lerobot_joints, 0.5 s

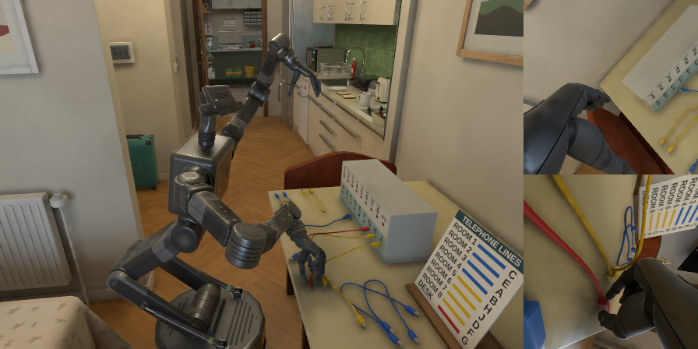R joints 92 48 -102 123 30 -115 61, 463 -319 807, -10 -74 -66, 99 -14 0, 8, tips 15 30 124, 15 63 125, 7 43 74, -10 40 66, -21 39 59. L joints 155 52 -83 87 101 -112 38, 399 299 1266, 0 0 -100, -100 0 0, 96, tips 15 12 123, 21 -106 124, 4 -106 125, -13 -107 122, -28 -104 102. Torso joints 178. Base. Camera 462 -1211 1557, -15 90 -40, 99 15 -2
{"right_j1.pos": 92.2, "right_j2.pos": 47.9, "right_j3.pos": -101.8, "right_j4.pos": 122.7, "right_j5.pos": 29.7, "right_j6.pos": -114.9, "right_j7.pos": 61.4, "right_grip.pos": 8, "right_thumb_x.pos": 14.5, "right_thumb_y.pos": 30.3, "right_thumb_z.pos": 124.0, "right_index_x.pos": 15.2, "right_index_y.pos": 63.5, "right_index_z.pos": 125.1, "right_middle_x.pos": 6.6, "right_middle_y.pos": 43.2, "right_middle_z.pos": 74.1, "right_ring_x.pos": -10.0, "right_ring_y.pos": 40.2, "right_ring_z.pos": 65.9, "right_little_x.pos": -21.5, "right_little_y.pos": 39.2, "right_little_z.pos": 59.4, "left_j1.pos": 155.1, "left_j2.pos": 52.2, "left_j3.pos": -82.7, "left_j4.pos": 87.4, "left_j5.pos": 101.0, "left_j6.pos": -112.2, "left_j7.pos": 38.2, "left_grip.pos": 100, "left_thumb_x.pos": 15.0, "left_thumb_y.pos": 12.0, "left_thumb_z.pos": 123.1, "left_index_x.pos": 21.1, "left_index_y.pos": -105.7, "left_index_z.pos": 124.2, "left_middle_x.pos": 4.0, "left_middle_y.pos": -106.2, "left_middle_z.pos": 125.3, "left_ring_x.pos": -12.5, "left_ring_y.pos": -106.9, "left_ring_z.pos": 121.5, "left_little_x.pos": -28.1, "left_little_y.pos": -104.4, "left_little_z.pos": 102.2, "t1.pos": 178.4, "forward.pos": 0.0, "left.pos": 0.0, "turn_left.pos": 0.0}

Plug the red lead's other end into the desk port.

{"right_j1.pos": 91.7, "right_j2.pos": 47.6, "right_j3.pos": -102.2, "right_j4.pos": 122.2, "right_j5.pos": 29.1, "right_j6.pos": -115.2, "right_j7.pos": 61.7, "right_grip.pos": 0, "right_thumb_x.pos": 14.7, "right_thumb_y.pos": 37.3, "right_thumb_z.pos": 124.3, "right_index_x.pos": 16.0, "right_index_y.pos": 55.2, "right_index_z.pos": 125.0, "right_middle_x.pos": 6.6, "right_middle_y.pos": 43.5, "right_middle_z.pos": 73.2, "right_ring_x.pos": -10.1, "right_ring_y.pos": 40.2, "right_ring_z.pos": 65.3, "right_little_x.pos": -21.2, "right_little_y.pos": 39.3, "right_little_z.pos": 59.5, "left_j1.pos": 155.1, "left_j2.pos": 52.2, "left_j3.pos": -82.6, "left_j4.pos": 87.4, "left_j5.pos": 101.0, "left_j6.pos": -112.2, "left_j7.pos": 38.2, "left_grip.pos": 100, "left_thumb_x.pos": 15.0, "left_thumb_y.pos": 12.0, "left_thumb_z.pos": 123.1, "left_index_x.pos": 21.1, "left_index_y.pos": -105.7, "left_index_z.pos": 124.2, "left_middle_x.pos": 4.0, "left_middle_y.pos": -106.2, "left_middle_z.pos": 125.3, "left_ring_x.pos": -12.5, "left_ring_y.pos": -106.9, "left_ring_z.pos": 121.5, "left_little_x.pos": -28.1, "left_little_y.pos": -104.4, "left_little_z.pos": 102.2, "t1.pos": 178.5, "forward.pos": 0.0, "left.pos": 0.0, "turn_left.pos": 0.0}
